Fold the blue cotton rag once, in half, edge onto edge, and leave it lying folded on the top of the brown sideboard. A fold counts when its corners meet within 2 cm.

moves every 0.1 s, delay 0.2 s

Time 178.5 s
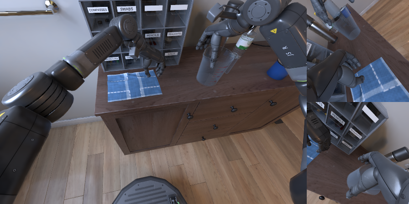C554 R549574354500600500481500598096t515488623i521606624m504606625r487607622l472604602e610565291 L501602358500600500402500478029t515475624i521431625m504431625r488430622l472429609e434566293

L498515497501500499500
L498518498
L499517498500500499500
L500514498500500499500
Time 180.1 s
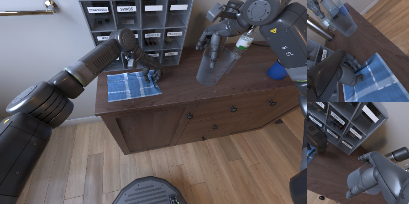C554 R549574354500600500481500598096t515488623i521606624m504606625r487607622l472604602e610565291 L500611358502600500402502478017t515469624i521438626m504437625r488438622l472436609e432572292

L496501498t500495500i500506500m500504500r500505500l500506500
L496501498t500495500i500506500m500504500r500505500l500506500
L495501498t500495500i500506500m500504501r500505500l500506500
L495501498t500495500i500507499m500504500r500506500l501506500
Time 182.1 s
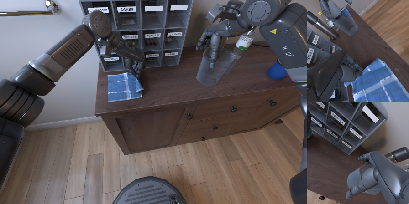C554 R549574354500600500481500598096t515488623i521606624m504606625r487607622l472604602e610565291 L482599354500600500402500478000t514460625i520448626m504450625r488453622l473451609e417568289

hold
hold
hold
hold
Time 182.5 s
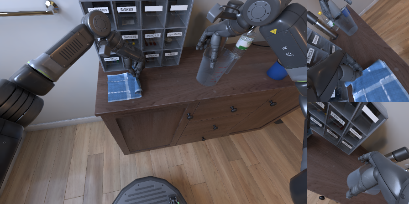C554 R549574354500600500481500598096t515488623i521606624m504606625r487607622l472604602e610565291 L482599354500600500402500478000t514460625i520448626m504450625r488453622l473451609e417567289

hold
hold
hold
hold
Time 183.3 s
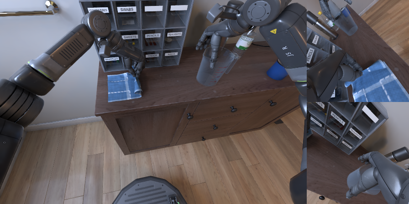C554 R549574354500600500481500598096t515488623i521606624m504606625r487607622l472604602e610565291 L482599354500600500402500478000t514460625i520448626m504450625r488453622l473451609e417567289

L476501494501500494500
L474503493502500493500
L474509493502500493500
L476512494501500493500
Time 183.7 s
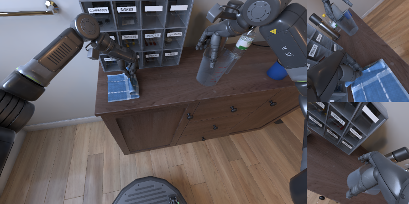C554 R549574354500600500481500598096t515488623i521606624m504606625r487607622l472604602e610565291 L475599352507600501403507478000t514460625i520448626m504450625r488453622l473451609e411570286

L480514495501500494500
L483514496501500495500
L488511496501500495500
L492509497t503480492m501503498e494506494
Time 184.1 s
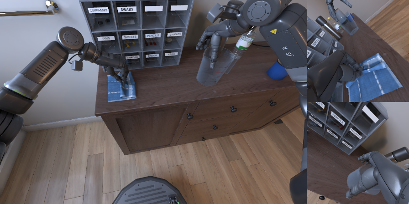C554 R549574354500600500481500598096t515488623i521606624m504606625r487607622l472604602e610565291 L465606350517598504404518478000t514460625i520448626m504450625r488453622l473451609e401579278

L496504498t502489496i500506498m501497500r499493501l498495501e497500498
L499499499500500501500t501507499i501490500m500485501r499479502l498483501
L500497499500500502500t501520499i501482500m500481500r500478501l499475500
L500498499500500502500t501522500i500480500m500486500r501482499l501479499
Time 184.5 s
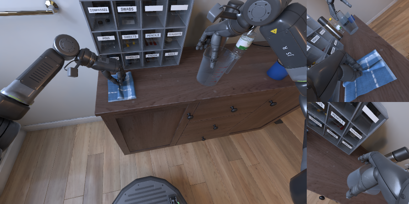C554 R549574354500600500481500598096t515488623i521606624m504606625r487607622l472604602e610565291 L463608349519598504404520478000t514460624i521446626m504445625r487445623l471445610e399580276

L500499499499501502500t500515500i500486499m500489500r501490498l502490499
L500500499499501502500t500505500l501496499
L499500499500500503500
hold
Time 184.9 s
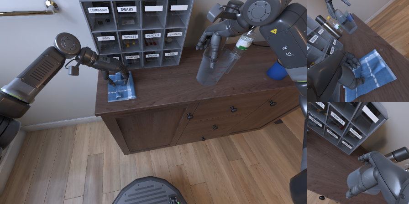C554 R549574354500600500481500598096t515488623i521606624m504606625r487607622l472604602e610565291 L463608349516599503404517479037t515480624i521427626m504429625r488427622l472425610e400579277

L499500498500500502500
L499500499499500502500
L500500499499500502500
L500500499500500502500
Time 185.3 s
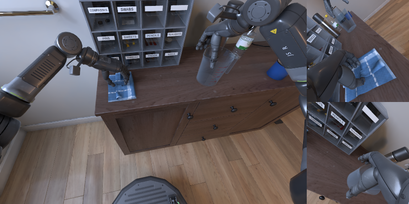C554 R549574354500600500481500598096t515488623i521606624m504606625r487607622l472604602e610565291 L463609349513599503403513479039t515480624i521426625m504426625r488425622l472424609e400578278

L499500499500500503500
L499500499
L499500498500500501500
hold
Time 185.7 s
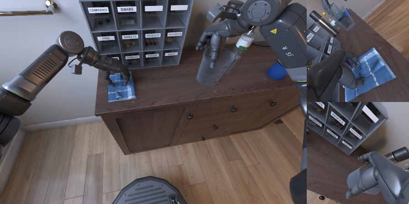C554 R549574354500600500481500598096t515488623i521606624m504606625r487607622l472604602e610565291 L463609349509600502403509479039t515480624i521426625m504426625r488425622l472424609e401578278

L499499499
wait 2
L498502496
L496504494t500496500i500502500m500503500r500503500l500503500
L495503495t500494500i500504500m500505500r500505500l500505500
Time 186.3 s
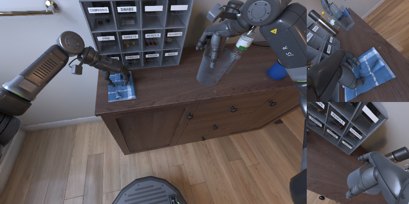C554 R549574354500600500481500598096t515488623i521606624m504606625r487607622l472604602e610565291 L462609349509600502403509479039t515480624i521426625m504426625r488425622l472424609e401578279

L496500498500500501500i500504500r500505500l500505500
L497499499t500495500i500504500m500505500r500505500l500505500
L497499499t500496500i500504500m500505500r500505500l500505500
L497499498t500496500i500504500m500505500r500505500l500505500
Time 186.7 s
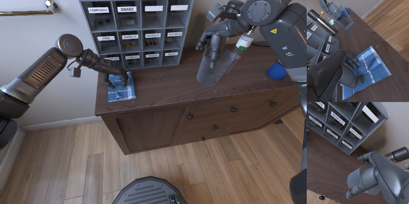C554 R549574354500600500481500598096t515488623i521606624m504606625r487607622l472604602e610565291 L461611348508600502403508479030t515475624i521429625m504431625r488430622l472428609e399578277

L497498498499500501500t500496500i500504500m500505500r500505500l501505500
L496498498t500496500i500504500m500505500r500505500l501505500
L497498498t500496500i500504500m500505500r500505500l500505500
L497499498t500496500i500504500m500505500r500505500l500505500
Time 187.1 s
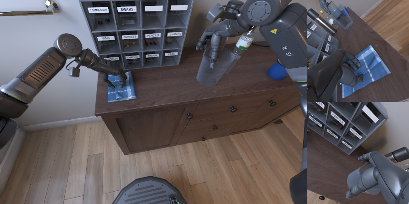C554 R549574354500600500481500598096t515488623i521606624m504606625r487607622l472604602e610565291 L460611348507600501403507479020t515471624i521434625m504437625r488436622l472434609e399578277

L497499498t499495500i500505500m500505500r500505500l500505500
L496498499500500501500t499495500i500505500m500505500r500505500l500505500
L496498499t500495500i500505500m500505500r500505500l500505500
L497498498t500495500i500505500m500505500r500506500l500505500
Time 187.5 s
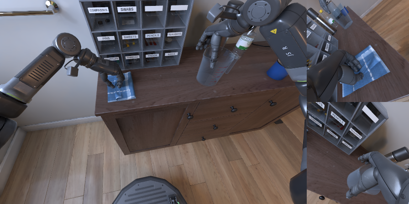C554 R549574354500600500481500598096t515488623i521606624m504606625r487607622l472604602e610565291 L459611347507600501403507479009t515465625i521439625m504443625r488442622l472441609e398578277

L497498498t500495500i500505500m500505500r500506500l500505500
L496497498t500494500i500505500m500506500r500506500l500505500
L495496498t500494500i500506500
Lt500494500i500506499
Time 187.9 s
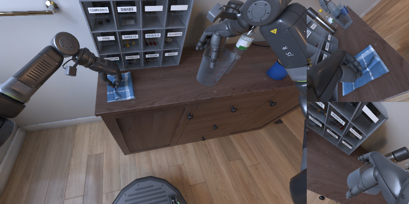C554 R549574354500600500481500598096t515488623i521606624m504606625r487607622l472604602e610565291 L457610347506600501402506479000t515460625i521445626m504449626r487449622l472447609e398578277

Lt500495498i499504498m500503498
Lt501486495i499508497m501504497
Lt502479493i499511496m501506497
Lt503477492i499511496
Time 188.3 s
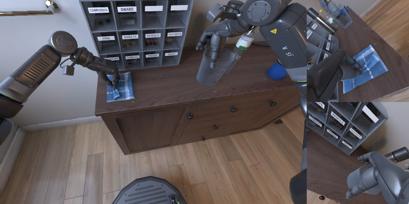C554 R549574354500600500481500598096t515488623i521606624m504606625r487607622l472604602e610565291 L456609347506600501402506479000t515458626i521449626m504452626r488453622l472451609e397577276

hold
hold
hold
hold
